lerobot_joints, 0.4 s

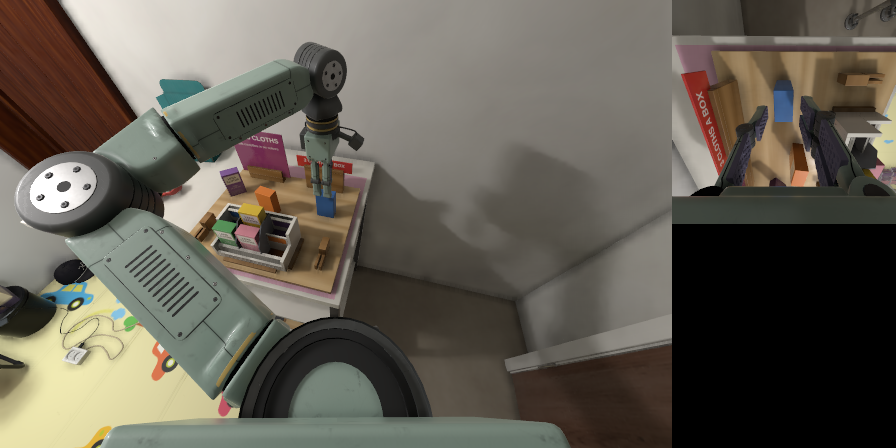R joints -61 106 75 108 69 98 53, 670 24 127, 0 0 -100, -97 26 0, 41. Torso joints 578. Base. Camera 232 0 502, 63 0 -78, 0 -100 0
{"j1.pos": -60.6, "j2.pos": 106.4, "j3.pos": 74.8, "j4.pos": 108.5, "j5.pos": 69.4, "j6.pos": 98.5, "j7.pos": 53.2, "grip.pos": 34, "t1.pos": 577.7, "forward.pos": 0.0, "left.pos": 0.0, "turn_left.pos": 0.0}

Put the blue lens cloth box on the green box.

{"j1.pos": -60.8, "j2.pos": 106.0, "j3.pos": 75.1, "j4.pos": 108.9, "j5.pos": 69.9, "j6.pos": 98.1, "j7.pos": 53.1, "grip.pos": 34, "t1.pos": 577.7, "forward.pos": -0.1, "left.pos": 0.1, "turn_left.pos": 0.0}
